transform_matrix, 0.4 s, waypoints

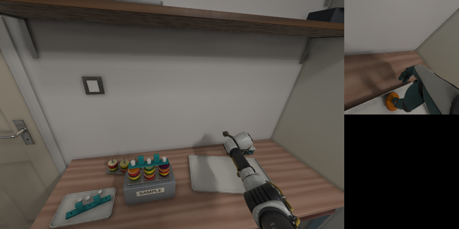R 428 -772 34, 2 -9 -100, 19 -98 9, 48, tips 15 15 124, 24 78 125, 7 78 125, -10 40 66, -22 39 60. Base. Camera 110 -54 622, 76 -48 -45, -52 -86 4
matrix: 0.982 0.189 0.019 0.428 0.190 -0.977 -0.093 -0.772 0.001 0.095 -0.996 0.034; gripper: 0.048; thumb: 0.015 0.015 0.124; index: 0.024 0.078 0.125; middle: 0.007 0.078 0.125; ring: -0.010 0.040 0.066; little: -0.022 0.039 0.060
base: 0.000 0.000 0.000

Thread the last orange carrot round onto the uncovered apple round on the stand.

matrix: 0.981 0.190 0.027 0.421 0.192 -0.973 -0.130 -0.766 0.002 0.133 -0.991 0.030; index: 0.024 0.079 0.125; middle: 0.006 0.078 0.125; little: -0.021 0.039 0.059
